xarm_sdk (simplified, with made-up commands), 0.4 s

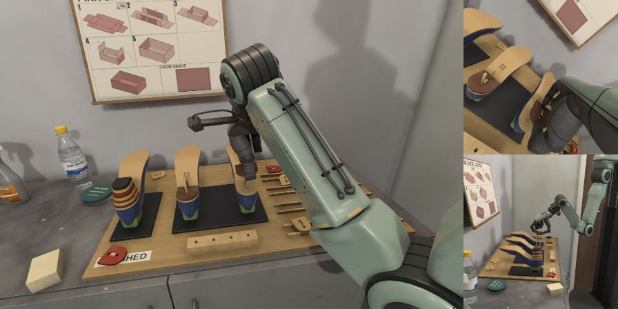R 545 40 155, -5 -13 -99, 93 -37 0, 30, tips 22 23 130, 22 89 131, 8 54 76, -14 51 67. Base. Camera 144 282 423, 80 -41 -43, -47 -88 -5
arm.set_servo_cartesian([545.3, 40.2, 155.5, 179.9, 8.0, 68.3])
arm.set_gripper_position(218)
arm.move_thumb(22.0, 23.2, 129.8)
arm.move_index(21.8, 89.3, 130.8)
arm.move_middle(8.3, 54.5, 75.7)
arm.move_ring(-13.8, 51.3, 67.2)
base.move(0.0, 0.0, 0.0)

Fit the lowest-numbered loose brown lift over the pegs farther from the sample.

arm.set_servo_cartesian([546.2, 38.5, 149.5, 179.7, 5.1, 72.0])
arm.set_gripper_position(107)
arm.move_thumb(22.0, 32.1, 127.0)
arm.move_index(23.1, 80.2, 127.8)
arm.move_ring(-13.8, 51.4, 67.1)
base.move(0.1, 0.0, 0.0)
